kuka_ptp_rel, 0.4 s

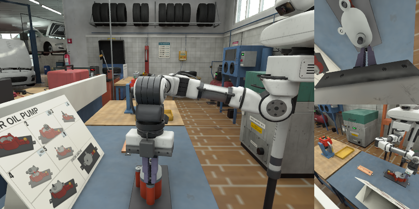R joints 16 99 -84 100 100 -94 0, 659 290 86, 0 0 -100, -100 10 0, 8. Torso joints 538. Base. Camera 605 741 383, 8 -97 -23, -100 -8 0

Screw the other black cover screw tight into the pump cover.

PTP_REL {A1 0.20, A2 2.70, A3 -2.28, A4 0.10, A5 2.10, A6 2.65, A7 45.97}
GRIP(4.8)
